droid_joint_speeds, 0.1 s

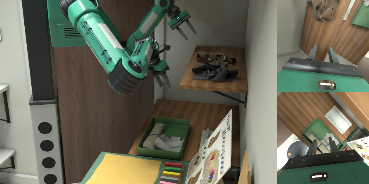R joints 35 53 -67 135 30 -84 40, 436 -193 1067, 42 7 -91, 52 -84 18, 40. L joints 32 3 -20 115 18 -104 -73, 622 75 1230, 55 -29 -78, -78 15 -61, 40. Torso joints 881. Base. Camera 113 -1744 1629, 12 93 -35, 99 -13 -1

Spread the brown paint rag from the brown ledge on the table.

[0.13, 0.13, 0.32, 0.13, 0.37, 0.31, -0.08, 0.63, 0.02, -0.13, 0.02, -0.10, 0.04, -0.04, 0.15, 0.63, 0.000, 0.000, 0.000, 0.00]
